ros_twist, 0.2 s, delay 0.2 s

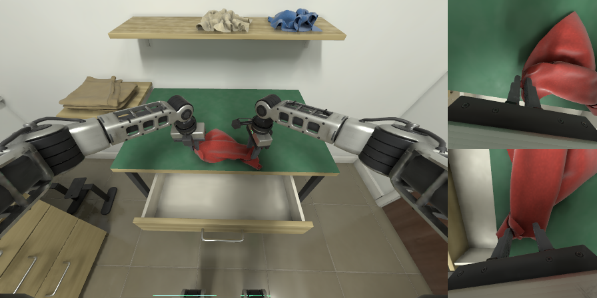R 529 -109 848, 2 10 -99, 97 23 4, 43. L 544 116 851, 14 -5 -99, -1 -100 5, 10. Base. Head 0 50. Camera 117 0 1349, 64 0 -77, 0 -100 0

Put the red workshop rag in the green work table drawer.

right_twist: {linear: {x: -0.003, y: 0.006, z: -0.001}, angular: {x: 0.00, y: 0.00, z: 0.05}}
right_gripper: {position: 0.022}
left_twist: {linear: {x: 0.000, y: 0.000, z: 0.000}, angular: {x: 0.00, y: 0.00, z: 0.00}}
left_gripper: {position: 0.006}
cmd_vel: {linear: {x: 0.000, y: 0.000}, angular: {z: 0.00}}
head: {pan: 0.00, tilt: 0.00}
